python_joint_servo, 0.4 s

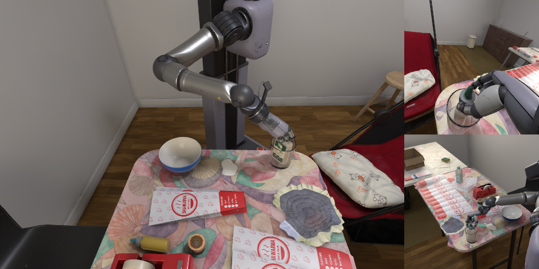R joints 146 104 25 116 -94 -41 33, 451 -271 120, 5 54 -84, 99 -12 -2, 17, tips 14 19 104, 14 59 105, 5 38 53, -8 36 47. Torso joints 715. Camera 735 -798 621, -62 44 -65, 63 77 -8
arm.servo_j([2.554, 1.820, 0.441, 2.026, -1.638, -0.717, 0.568])
arm.gripper.move(0.017)
arm.move_thumb(0.014, 0.019, 0.104)
arm.move_index(0.014, 0.059, 0.105)
arm.move_middle(0.005, 0.038, 0.053)
arm.move_ring(-0.008, 0.036, 0.047)
torso.move(0.715)

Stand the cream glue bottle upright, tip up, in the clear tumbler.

arm.servo_j([2.554, 1.820, 0.442, 2.025, -1.637, -0.718, 0.568])
arm.gripper.move(0.024)
arm.move_thumb(0.013, 0.014, 0.104)
arm.move_index(0.013, 0.064, 0.105)
arm.move_middle(0.005, 0.038, 0.058)
arm.move_ring(-0.008, 0.034, 0.052)
